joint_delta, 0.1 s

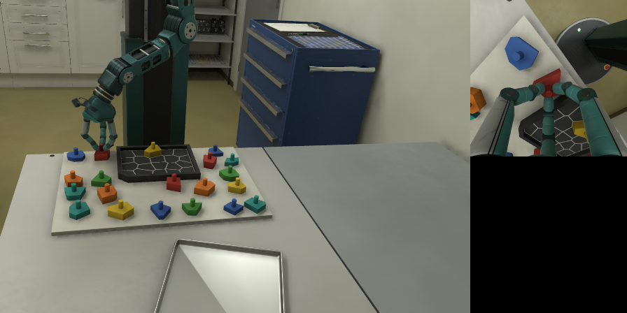R joints 62 -14 87 -15 -35 -157, 185 -236 59, 0 1 -100, -25 97 1, 17, tips 0 -16 153, 15 8 153, -15 8 152. Torso joints 825. Base. Camera 1451 -353 691, -81 37 -46, 37 92 10

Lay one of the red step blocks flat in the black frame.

R500501494497505503491t500506500i495497500m504498500
